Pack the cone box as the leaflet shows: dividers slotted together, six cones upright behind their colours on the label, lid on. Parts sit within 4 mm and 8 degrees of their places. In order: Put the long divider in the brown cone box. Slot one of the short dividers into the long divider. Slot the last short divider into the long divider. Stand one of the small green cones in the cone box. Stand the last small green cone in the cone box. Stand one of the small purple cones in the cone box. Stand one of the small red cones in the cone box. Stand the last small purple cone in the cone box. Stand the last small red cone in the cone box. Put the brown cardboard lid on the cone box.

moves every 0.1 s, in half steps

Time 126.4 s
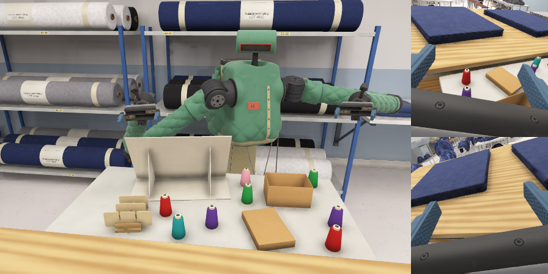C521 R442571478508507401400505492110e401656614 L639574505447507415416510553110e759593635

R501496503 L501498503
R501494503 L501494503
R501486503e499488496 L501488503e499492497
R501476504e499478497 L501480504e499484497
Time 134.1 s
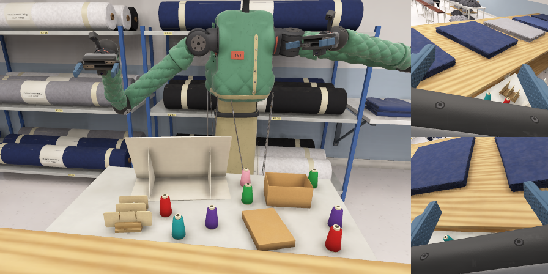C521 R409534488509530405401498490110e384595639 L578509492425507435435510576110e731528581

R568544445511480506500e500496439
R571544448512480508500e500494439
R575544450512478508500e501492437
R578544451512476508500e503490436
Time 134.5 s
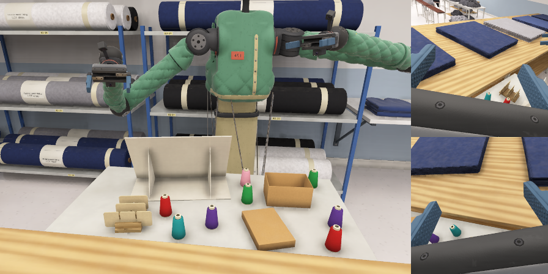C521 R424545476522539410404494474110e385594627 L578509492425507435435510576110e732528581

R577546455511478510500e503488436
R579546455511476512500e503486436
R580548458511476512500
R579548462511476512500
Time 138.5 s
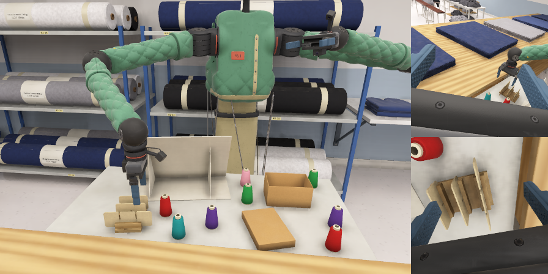C521 R445626455502600499504499400110e385531562 L578509492425507435435510576110e732528582

R488498504e512500485
R492498504501500503500
hold
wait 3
R501496504
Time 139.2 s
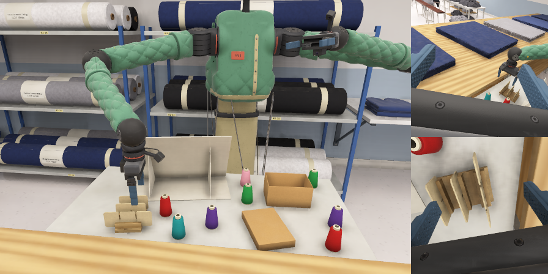C521 R443626455500600500504500400110e385530561 L578509492425507435435510576110e732528582

R501494504
R501494504
hold
hold
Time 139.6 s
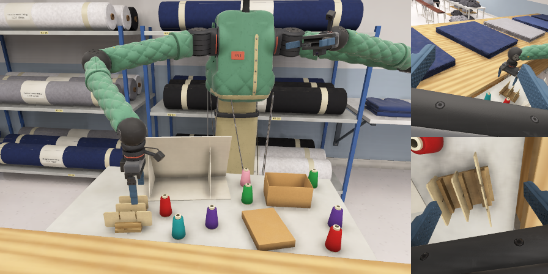C521 R443626456500600500504500400110e384530562 L578509492425507435435510576110e732528582

R490510503500500500460
R482522502500500500460
R478528503500500500460
R477528500500500500460
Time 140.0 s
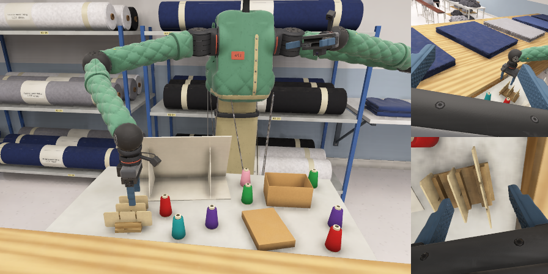C521 R439631456500600501504501400063e384532562 L578509492425507435435510576110e732528582

R476528502500500500461
R478528503
R478530503
R480530502
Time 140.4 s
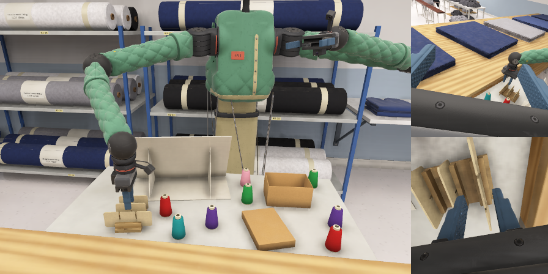C521 R435638456500600501504501400035e384535563 L578509492425507435435510576110e732528582

R485532501
R491534501
R499534504
R501530503
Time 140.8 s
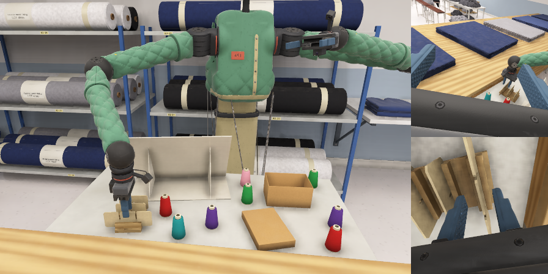C521 R433646456500600501504501400035e386538562 L578509492425507435435510576110e732528582

R501516503
hold
R501496503
R501496503497500501466
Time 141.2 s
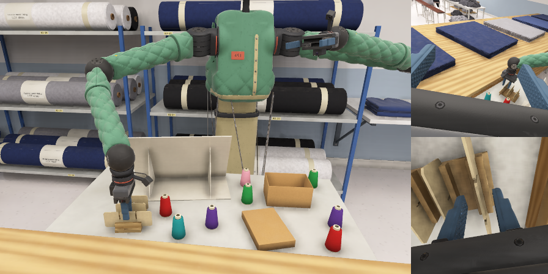C521 R433648456500600500504500400035e386539562 L578509492425507435435510576110e732528582

hold
R501496503500500500500
hold
hold
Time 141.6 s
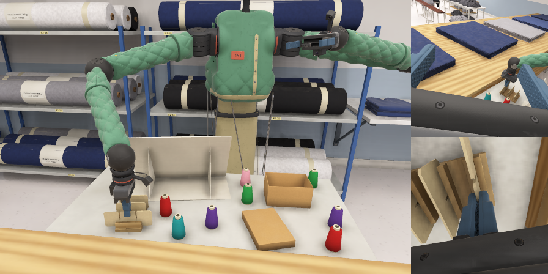C521 R433648456500600500504500400002e386539562 L578509492425507435435510576110e732528582

hold
hold
hold
R502462501e503484491
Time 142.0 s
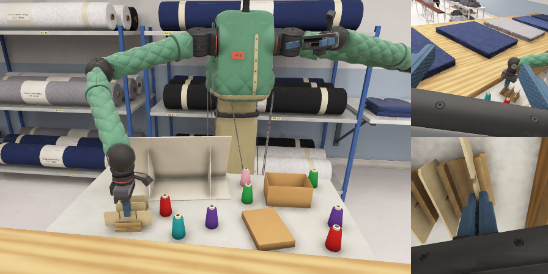C521 R433647456500600500504500400002e386539562 L578509492425507435435510576110e732528582

R502426501
R506400502
R514396507
R533398507500504500500
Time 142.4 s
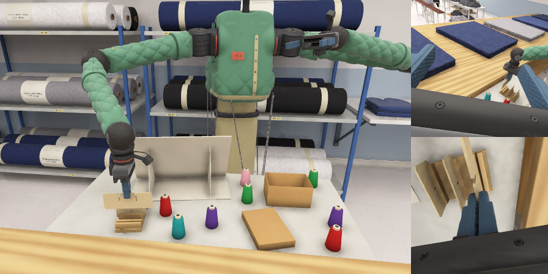C521 R435627456500600500504500400002e382531565 L578509492425507435435510576110e732528582

R551410511500506500500
R571424514502508501500
R586438515502508501500e521484469
R593448518500508500500e525486464
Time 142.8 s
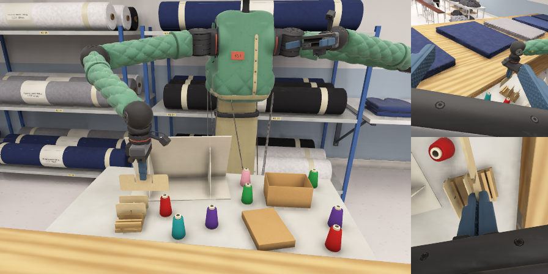C521 R451612459500600500498500400002e383526563 L578509492425507435435510576110e732528582

R593450518500510500500e528486461
R595450520500510500500
R597448519500510500500
R597452521501510498500
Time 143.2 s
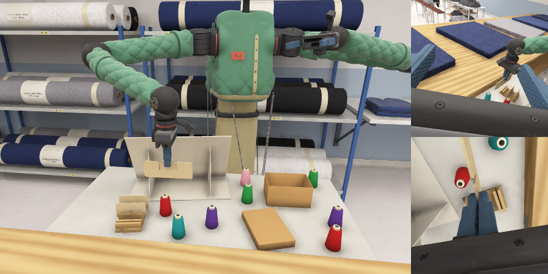C521 R471602462500600500491500400002e387523557 L579509492425507435435510576110e732528582

R595456520501508498500
R597460521500508500500
R598464523500508500500e547492449
R601470527500508500500
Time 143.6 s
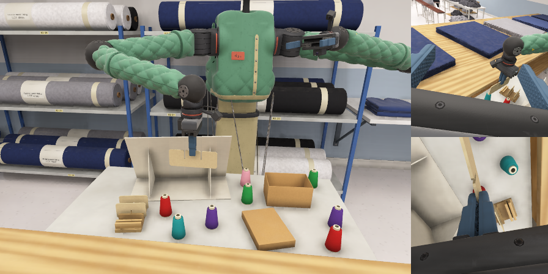C521 R491594467500600499484499401002e394521549 L579509492425507435435510576110e732528582

R601476531500508500500
R603486534500506500500
R603494534501506498500
R599504537
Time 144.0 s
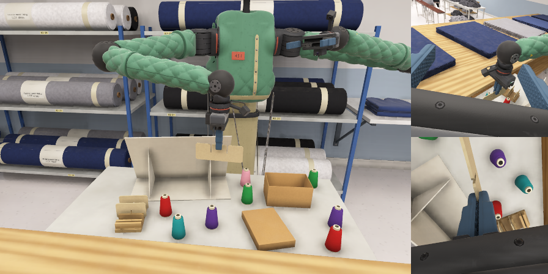C521 R514593473500600500480500402002e404521539 L579509492425507435435510576110e732528582

R595510537500504500500e563514452
R596518540500504500500e568514452
R594524541e569518454
R593530543
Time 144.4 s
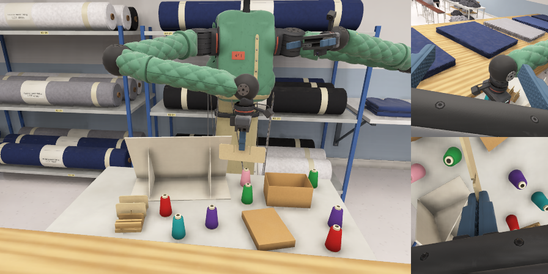C521 R534597481500600500478500403002e417524530 L579509492425507435435510576110e732528582

R590532540
R586534538
R586536538501496498500
R588540539500494500500
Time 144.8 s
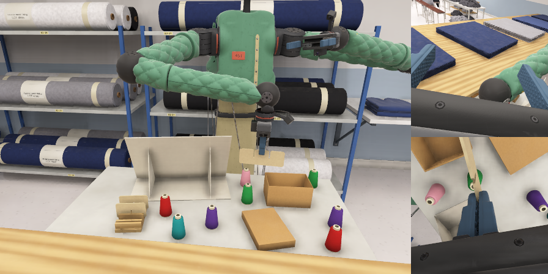C521 R554605489500600500479500402002e431530523 L579509492425507435435510576110e732528581

R588542539500494500500
R586546540498492499500
R582550537499490497500e583534476
R579550534501490498500e581534480
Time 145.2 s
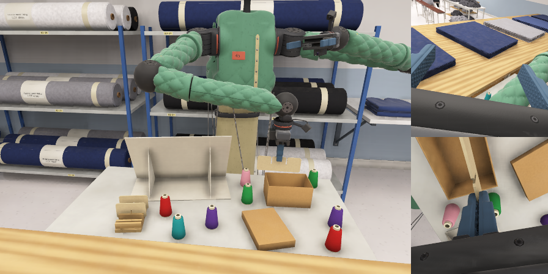C521 R572616497500600500486500401002e448537517 L579509492425507435435510576110e732528581

R573548534500490500500
R556536528498492499500
R540524520498494499500
R519512511
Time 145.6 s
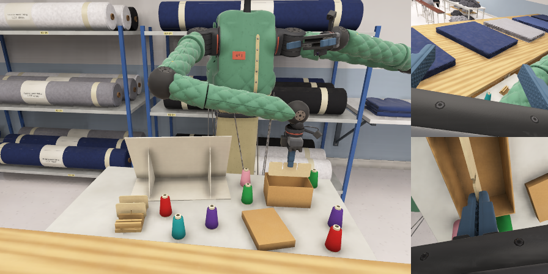C521 R584624502499600500491500400002e460542515 L579509492425507435435510576110e731528581

hold
R497496501501500498500
hold
R497498501
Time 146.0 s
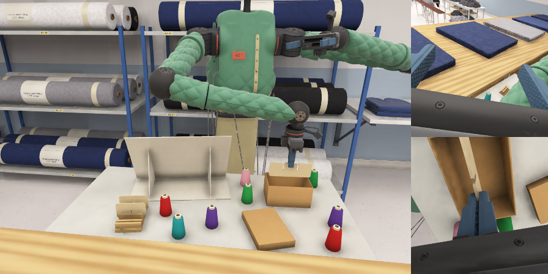C521 R584624502500600500491500400002e461543515 L579509492425507435435510576110e731528581

R495508502
R494518504500498500500
R494524504
R495528502
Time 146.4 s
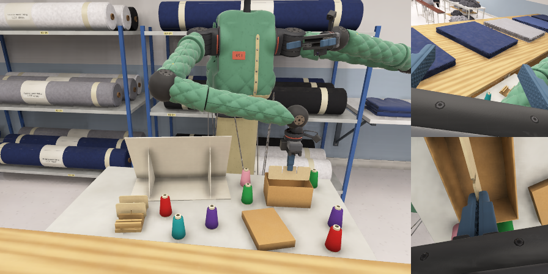C521 R583629502500600500492500400002e460545515 L579509492425507435435510576110e731528581

R497542501
R499556502
R499564504
R497560503
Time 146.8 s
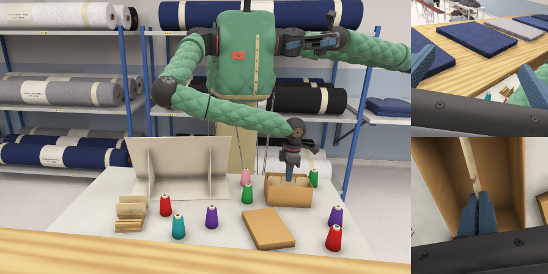C521 R583641502500600501492501400002e462551517 L579509492425507435435510576110e731528581

R497548503
R497534501
R497524501
R497514501500500500515
